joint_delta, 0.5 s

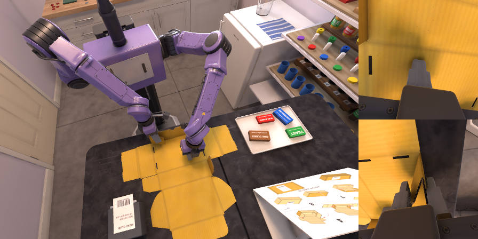R joints 155 -7 35 115 -15 -33 159, 436 -9 54, 22 10 -97, -97 15 -21, 29. L joints 117 23 49 84 -37 -64 52, 575 94 16, 8 -19 -98, -16 -97 18, 0. Torso joints 732. Base. Camera 803 0 760, -50 15 -85, 40 91 -7

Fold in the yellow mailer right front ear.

R501494507499505500504477 L490498497497495506496500 B500500500
